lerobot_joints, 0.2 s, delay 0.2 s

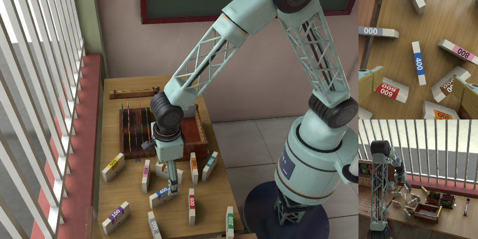R joints -13 32 110 -1 39 5, 720 152 168, 0 -2 -100, 16 -99 2, 137. Torso joints 91. Base. Camera 798 876 1156, -12 -71 -69, -99 14 2
{"j1.pos": -12.8, "j2.pos": 31.9, "j3.pos": 109.7, "j4.pos": -1.4, "j5.pos": 38.8, "j6.pos": 4.8, "grip.pos": 78, "t1.pos": 91.3, "forward.pos": 0.0, "left.pos": 0.0, "turn_left.pos": 0.0}

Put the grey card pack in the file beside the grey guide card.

{"j1.pos": -18.9, "j2.pos": 36.3, "j3.pos": 102.2, "j4.pos": -0.2, "j5.pos": 41.2, "j6.pos": 8.2, "grip.pos": 78, "t1.pos": 91.3, "forward.pos": 0.0, "left.pos": 0.2, "turn_left.pos": 0.0}
